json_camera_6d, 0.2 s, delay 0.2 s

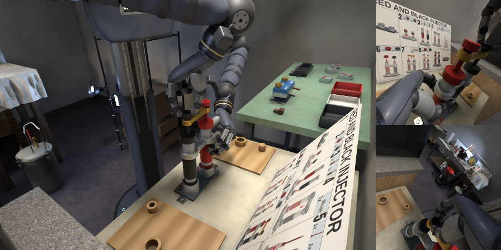R -2 -36 520, 6 88 47, -98 -4 19, 18, tips 15 31 124, 25 63 126, 6 64 125, -10 40 61, -21 40 55. L 57 64 655, -64 76 -12, -57 -36 74, 30, tips 15 -26 124, 24 -70 125, 5 -71 125, -10 -43 56, -22 -42 51. Base. Camera 475, -6 -88 -47
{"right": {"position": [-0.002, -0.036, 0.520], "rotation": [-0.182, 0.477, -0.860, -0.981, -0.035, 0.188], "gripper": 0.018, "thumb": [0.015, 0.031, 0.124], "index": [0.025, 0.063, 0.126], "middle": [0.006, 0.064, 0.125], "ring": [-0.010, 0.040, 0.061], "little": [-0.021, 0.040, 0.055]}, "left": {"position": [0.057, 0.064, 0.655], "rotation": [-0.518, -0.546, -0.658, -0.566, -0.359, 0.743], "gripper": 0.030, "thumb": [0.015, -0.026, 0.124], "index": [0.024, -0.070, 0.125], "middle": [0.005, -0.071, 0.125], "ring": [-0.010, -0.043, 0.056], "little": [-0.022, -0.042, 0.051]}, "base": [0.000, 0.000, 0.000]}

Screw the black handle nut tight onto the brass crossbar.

{"right": {"position": [-0.002, -0.031, 0.522], "rotation": [-0.242, 0.474, -0.847, -0.968, -0.065, 0.241], "gripper": 0.003, "thumb": [0.017, 0.050, 0.118], "index": [0.022, 0.051, 0.122], "middle": [0.006, 0.056, 0.122], "ring": [-0.010, 0.041, 0.058], "little": [-0.021, 0.041, 0.052]}, "left": {"position": [0.058, 0.066, 0.657], "rotation": [-0.519, -0.542, -0.661, -0.566, -0.361, 0.741], "gripper": 0.015, "thumb": [0.016, -0.060, 0.110], "index": [0.022, -0.051, 0.119], "middle": [0.005, -0.053, 0.119], "ring": [-0.010, -0.043, 0.056], "little": [-0.022, -0.042, 0.051]}, "base": [0.000, 0.000, 0.000]}
